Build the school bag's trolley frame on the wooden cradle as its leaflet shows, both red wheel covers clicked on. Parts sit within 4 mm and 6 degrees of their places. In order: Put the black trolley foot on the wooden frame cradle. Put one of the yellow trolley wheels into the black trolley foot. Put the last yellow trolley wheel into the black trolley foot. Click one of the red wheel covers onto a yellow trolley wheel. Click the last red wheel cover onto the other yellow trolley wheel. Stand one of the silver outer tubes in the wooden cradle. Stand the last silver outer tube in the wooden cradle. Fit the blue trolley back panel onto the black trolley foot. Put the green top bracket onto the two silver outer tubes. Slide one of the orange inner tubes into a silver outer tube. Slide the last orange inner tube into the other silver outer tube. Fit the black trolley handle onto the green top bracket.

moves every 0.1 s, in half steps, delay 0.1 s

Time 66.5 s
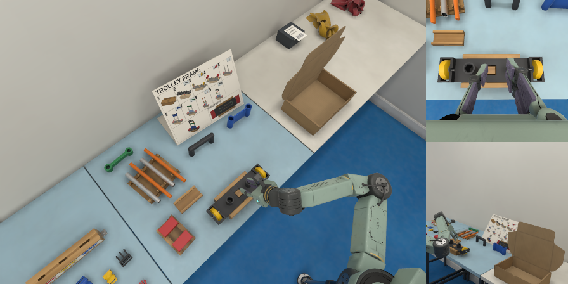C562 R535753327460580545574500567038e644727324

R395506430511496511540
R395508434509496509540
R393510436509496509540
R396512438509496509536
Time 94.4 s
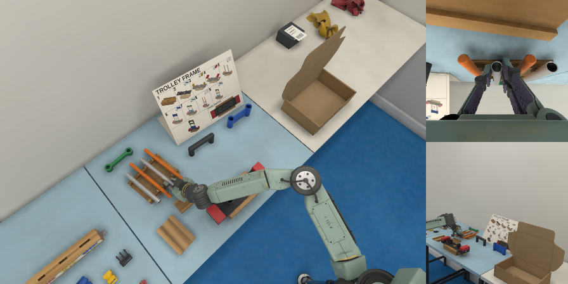C562 R461779343444571544438500421019e579705321

hold
hold
R502480500
R506454499498500502500
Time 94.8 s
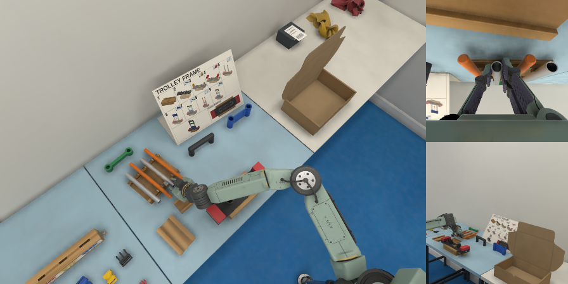C562 R461779342445571544438500421019e580704321

R518422496491506507500
R533400491479512514500
R549394487466522523500
R559404482455530529500e598490521
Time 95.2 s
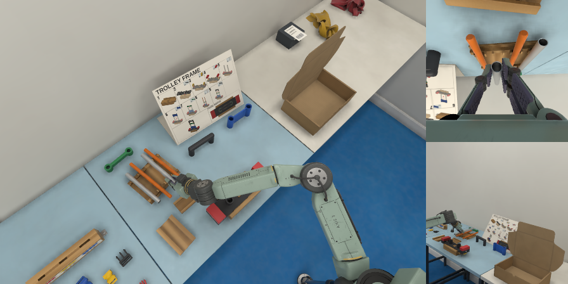C562 R466761341442571540434487426019e591694323

R564414480445534529500e603518524
R564426480441534530500
R560438478438534526500
R560442476436536522500
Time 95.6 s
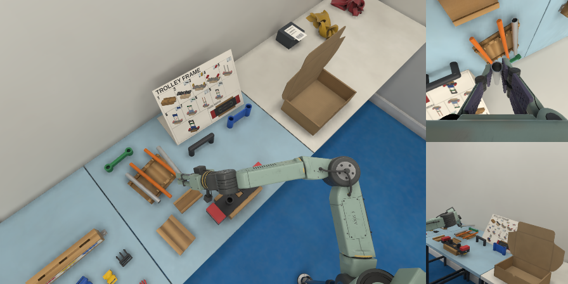C562 R479743337434571527426447458019e612697326

R558450476433536519500
R556456476435534514500
R556458476433536513500
R556460476433536509500
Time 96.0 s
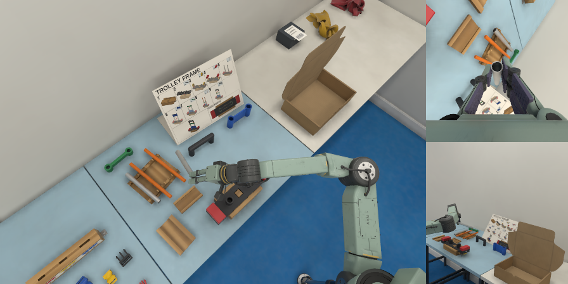C562 R492732331430571510430429509019e626700326

R556462476432536503500
R556464476432534499500
R556464476431534495500
R556466478433534490500
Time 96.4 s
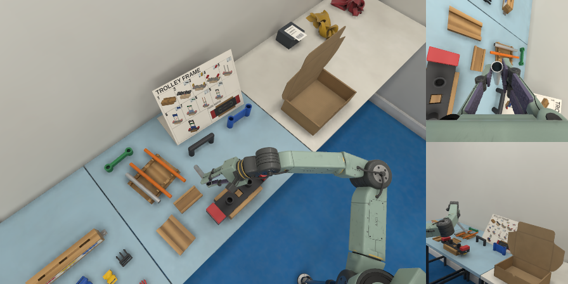C562 R504724326429570494441446560019e636702325

R554470481436532486500
R552472481442530486500
R545480484452524487500
R535488489465518487500
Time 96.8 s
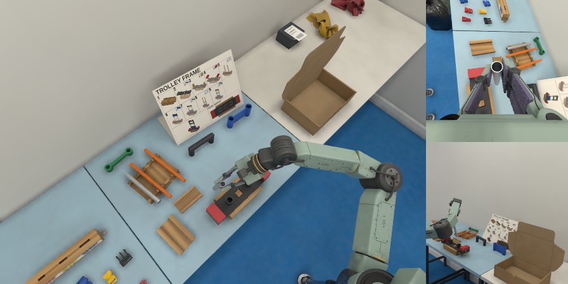C562 R516717322432570478456485588019e643701322

R524494494477512490500
R512498497489506495500
R504498498
hold
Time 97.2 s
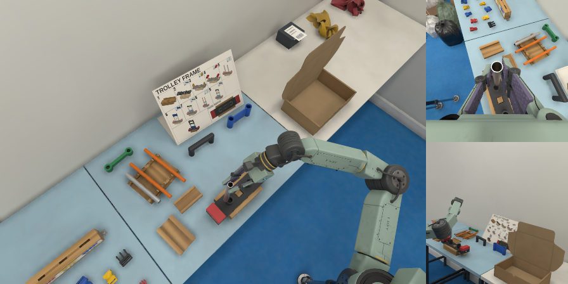C562 R520716320434571473462500592019e645701321

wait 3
R502502502
R506504503
R508504503
R510504503
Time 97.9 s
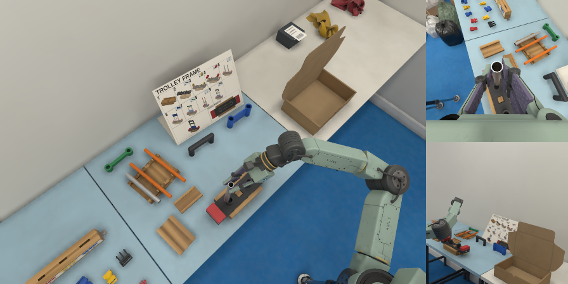C562 R521717321435571473462500592019e646701321

R510504503
R511506505
R508508503
R506508503
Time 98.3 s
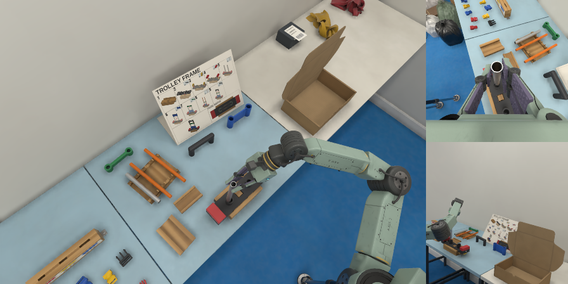C562 R523718321434571473462500592019e648703321

R506508501
R504510502
R502510502
R502510500
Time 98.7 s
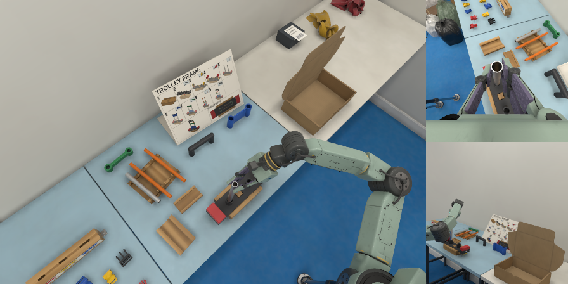C562 R524720322435571473462500592019e649704321

R500510500
R500512500
R500512500
R500510500
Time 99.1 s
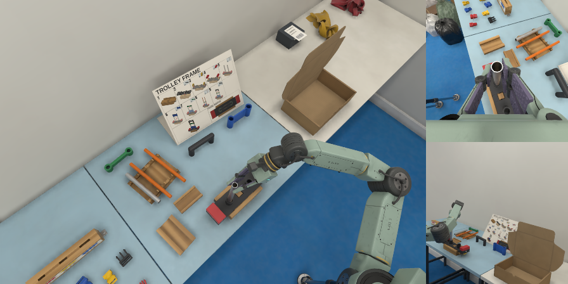C562 R524722322435571473462500592019e649705321

R500510500
R500512500
R500512500
R500510500
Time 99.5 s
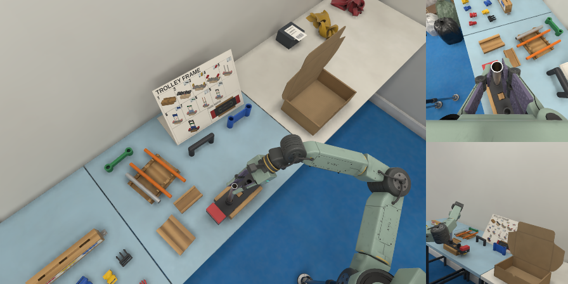C562 R524725322435571473462500592019e650706321

R500510500
R500512500
R500512500
R500510500
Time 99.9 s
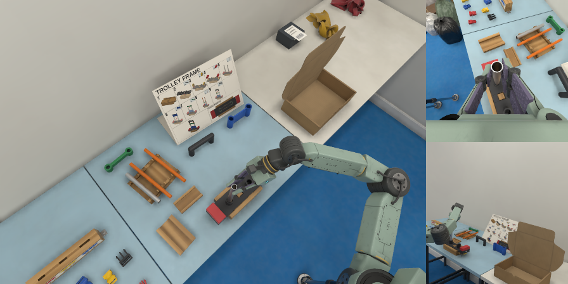C562 R524727322435571473462500592019e650708321

R500510500
R500512500
R500508500
R500504500
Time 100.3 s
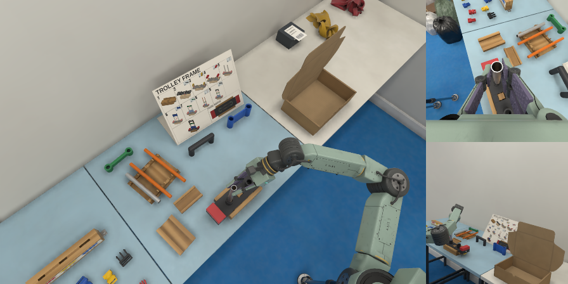C562 R524729322434570473462500592019e651709321

hold
hold
R500500500500500500500
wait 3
R500500500500500500516
hold
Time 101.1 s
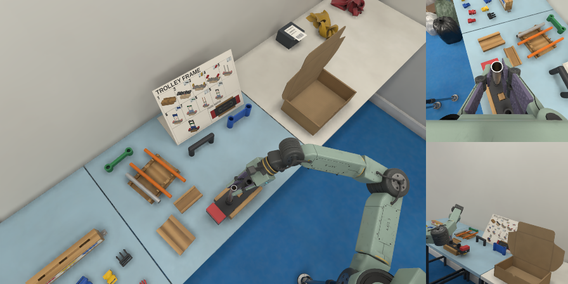C562 R525729322434570473462500592019e651709321

hold
hold
hold
hold
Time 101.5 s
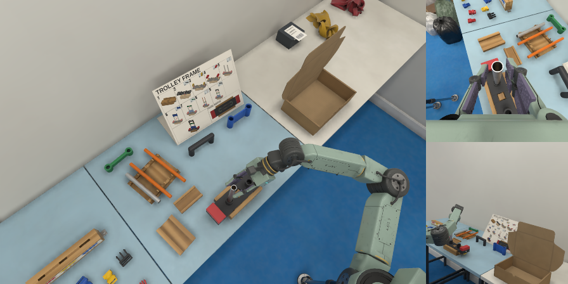C562 R525729322434570473462500592035e651709321

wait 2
R508490503
R517476508500500498500
R529456513
R536446515
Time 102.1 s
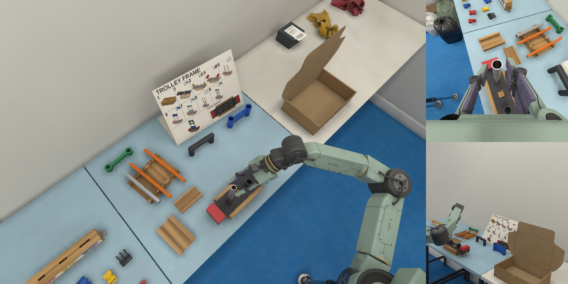C562 R528724323435571473462500592035e652707320

R527456511
R515474507
R506490501
hold
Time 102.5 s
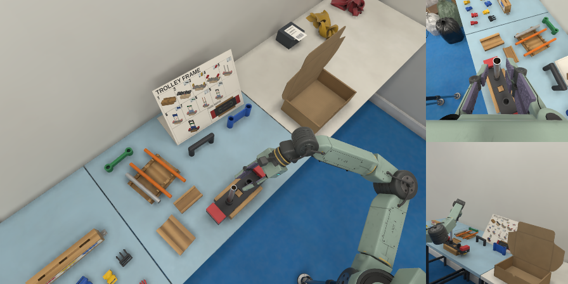C562 R532718325435571473462500592035e654705318

R500500500
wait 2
B498496500
B495488500
B491479500
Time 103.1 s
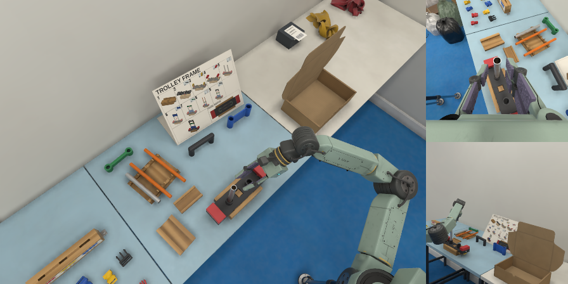C562 R533718325435571473462500592035e656705319

B488472500
B485467500
B484464500
B484463500
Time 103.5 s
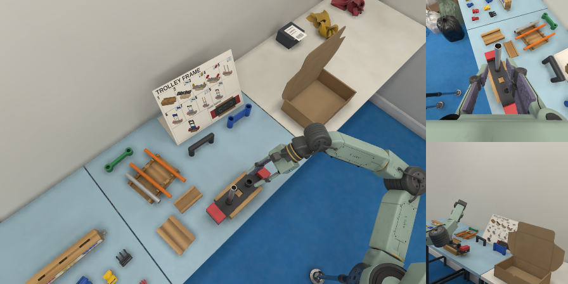C562 R546718330435571473462500592035e670705324

B485464500
B486468500
B488473500
B491481500
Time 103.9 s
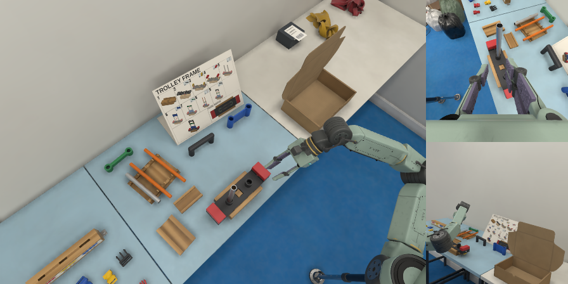C562 R562717335435571473462500592035e685705329

B495488500
hold
hold
hold
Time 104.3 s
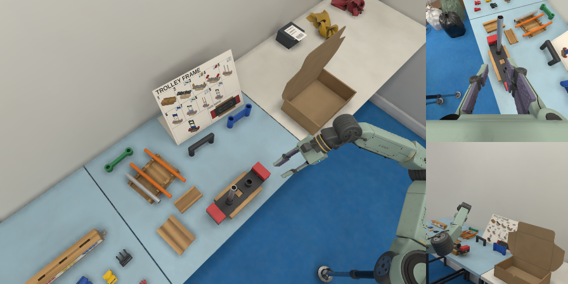C562 R567717337435571473462500592035e688705330

hold
hold
R478498498504506504500
R451492495513512507500
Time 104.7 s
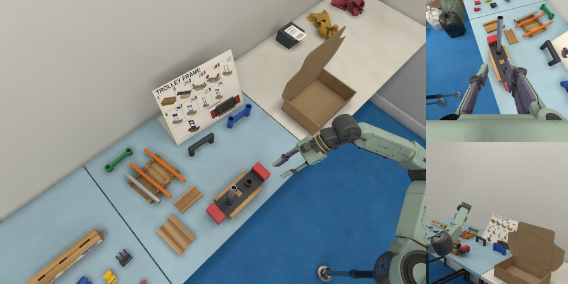C562 R566717337434571474463500593035e688704330

R419482494527510511500
R391472497540502516500
R377476494548492513500
R371482492555486511500
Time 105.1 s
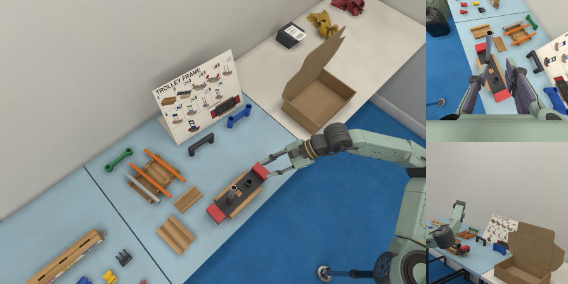C562 R546713336427568492467476591035e675694333

R372492490561480506500e393466514
R370500488565474504500e379488516
R372514486564472498500e373504512
R372526484566470494500e370506503
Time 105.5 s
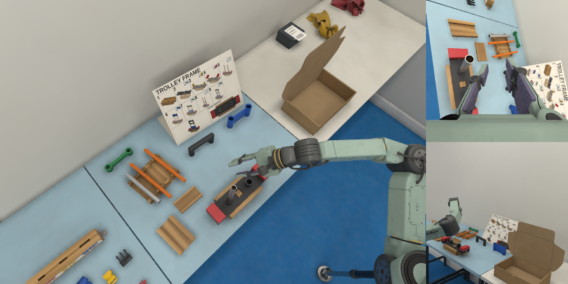C562 R519713334426566509454440565035e649690336

R376540482567466489500e369514495
R381550479569464485500e374510482
R389560477569464481500e378500470
R399566476566464478500
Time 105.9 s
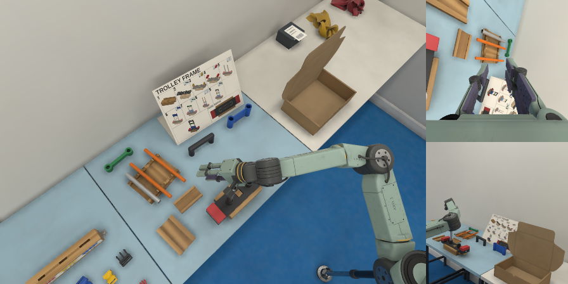C562 R493722330428566522436425517035e622692332

R405578473566460474500
R415586474563460470500
R425594473561458466500
R435598472557460464500
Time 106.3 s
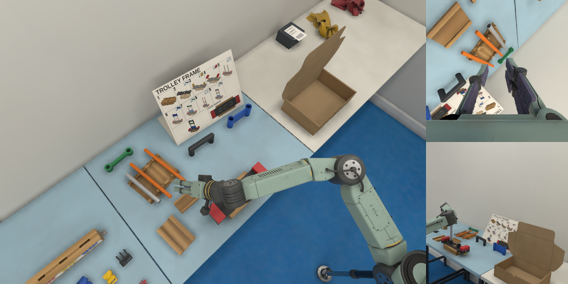C562 R473740324434568534425445463035e599694322

R443600471553460465500
R449596473549460465500
R458580478539466470500
R466556485528476477500
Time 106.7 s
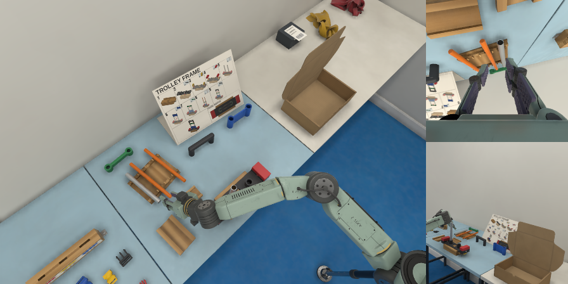C562 R461760318442570541432485428035e582702310

R477532492519484486500
R487516495509492493500
R494504499
hold
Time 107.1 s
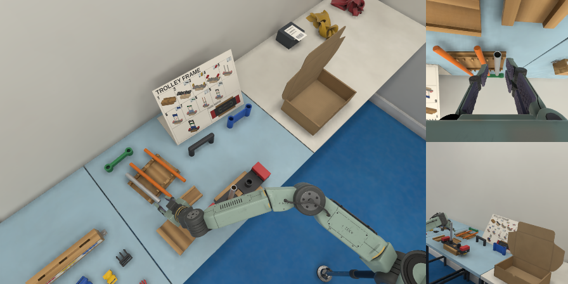C562 R456766317444571543439500421035e578705306

hold
hold
hold
R493512507
R483524514500502500500
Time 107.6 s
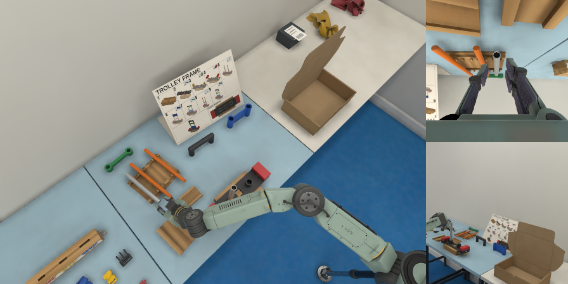C562 R455767317444571543439500421035e577706305

R474538521
R468542525
R468542527
R472536521
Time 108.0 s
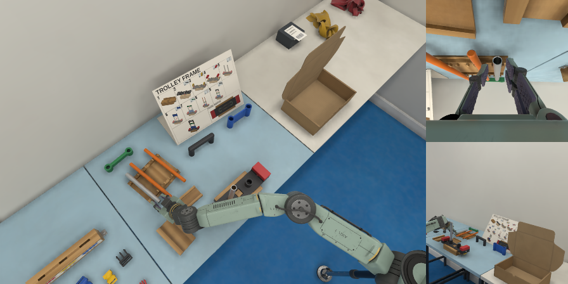C562 R449776323445571544438500421035e572715300

R481524512
R491510507
R496502504
hold
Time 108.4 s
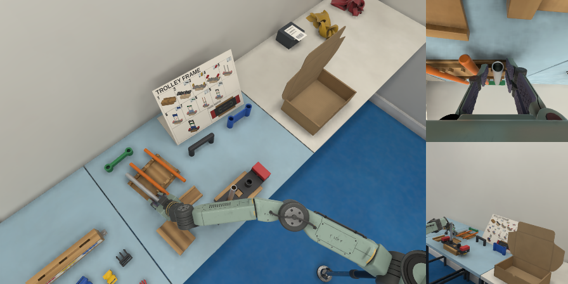C562 R447779325444571544438500421035e570720297

R500500498500500500474
R500500500
hold
hold
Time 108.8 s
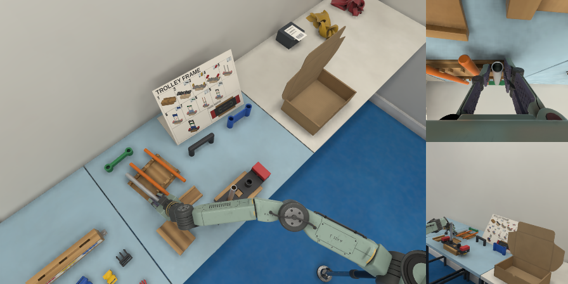C562 R447779324444571544438500421020e570720297

hold
hold
hold
hold
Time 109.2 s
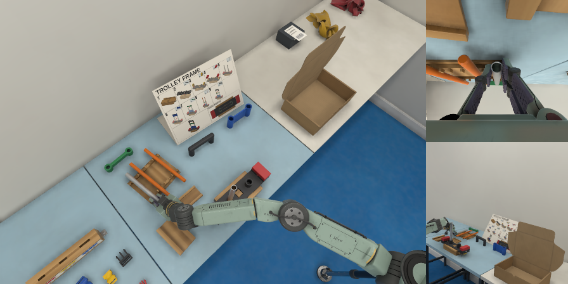C562 R447779324444571544438500421019e570720297

hold
hold
R502478500
R508454499498502502500
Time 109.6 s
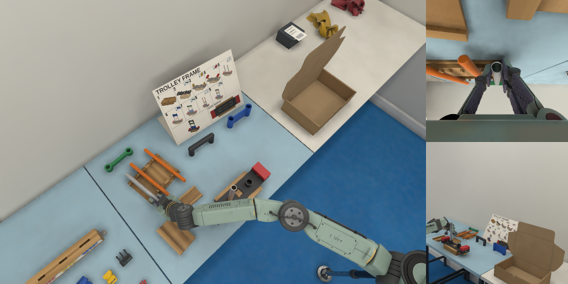C562 R447778324444571544438500421019e570719297

R524422496491510507500
R542402496481518514500
R560398500468528521500
R575404505457536528500
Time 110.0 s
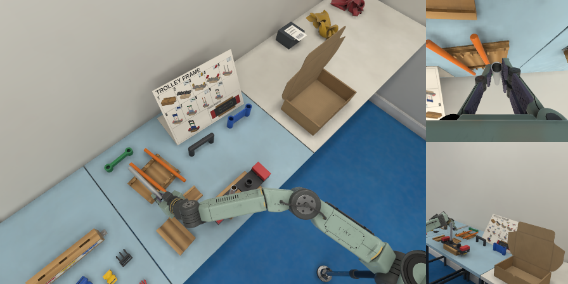C562 R455759324443570542429483431019e580704308

R586416514449538531500
R590426519447538531500
R595432527441540530500
R593440529438538528500
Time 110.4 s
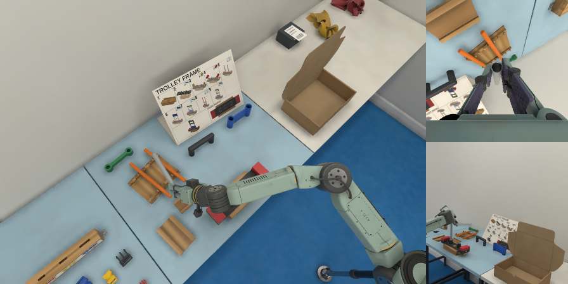C562 R475742327436571531423445468019e602694324

R596446535436538524500
R598450537436536522500
R596454537435534518500
R600456537431534515500
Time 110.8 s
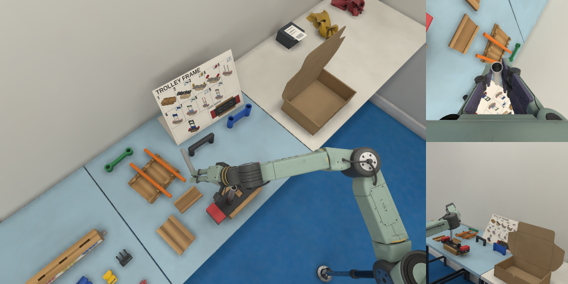C562 R496731335431570516432429519019e628695335

R600458535431534509500
R599460529432532505500
R603462522430530499500
R608464516429530495500
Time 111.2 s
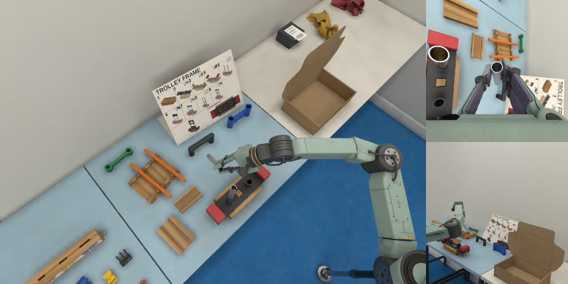C562 R518722341430571497446449567019e649700339

R609468507431528491500
R604474500437526488500
R586484496450520487500
R568494495463514488500
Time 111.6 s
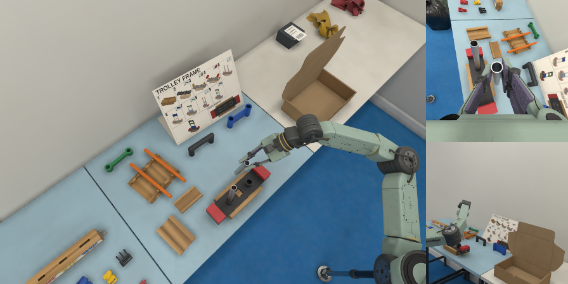C562 R540717341432570478459489591019e665704338

R540500498479506492500
R520500500490502497500
hold
R502500500
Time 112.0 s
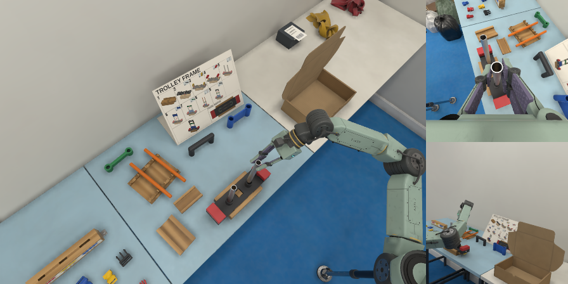C562 R546717341434570473462500593019e669705337

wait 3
R500504502500500498500
R500508502
R500510502
R502510502498500500500
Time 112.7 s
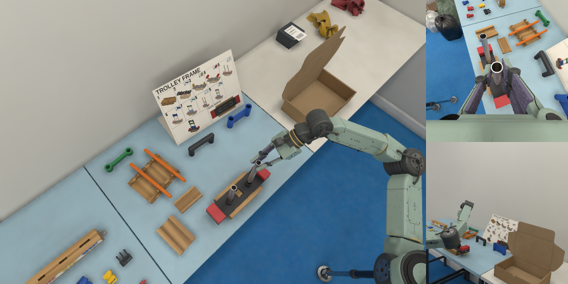C562 R546718341435571473462500593019e668705338

R502510500
R500510500
R500510500
R500510500
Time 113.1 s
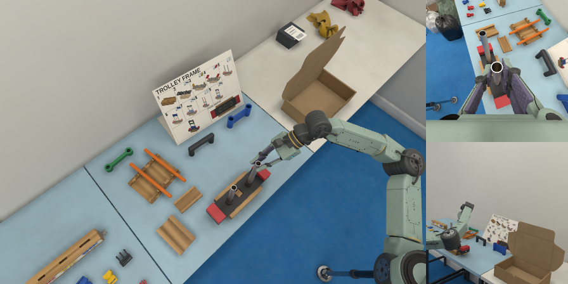C562 R546720341435571473462501593019e669707338

R500512500
R500512500
R500510500
R500510500
